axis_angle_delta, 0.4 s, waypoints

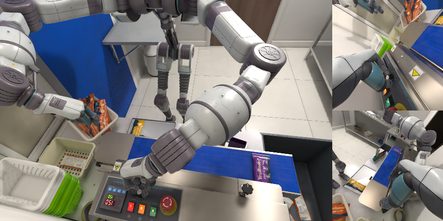R 745 -69 396, -11 -13 -98, -16 98 -11, 48, tips 21 11 154, 21 105 155, 9 54 93. L 898 211 304, 42 2 -91, -5 100 0, 5, tips 21 -40 153, 24 -75 155, 9 -56 79. Base. Camera 985 415 916, -55 -29 -79, -32 94 -12

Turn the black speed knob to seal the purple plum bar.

right position: 0.0 0.0 0.0; rotation: -0.63 -0.77 0.10 0.1; gripper: 4.9; thumb: 0.0 0.0 0.0; index: 0.0 0.0 0.0; middle: 0.0 0.0 0.0
left position: 0.0 0.1 0.0; rotation: -0.01 -0.02 1.00 26.8; gripper: 0.0; thumb: 0.4 -1.9 -0.6; index: 0.4 2.0 -0.7; middle: 0.0 0.0 0.0
base: 0.0 0.0 0.0
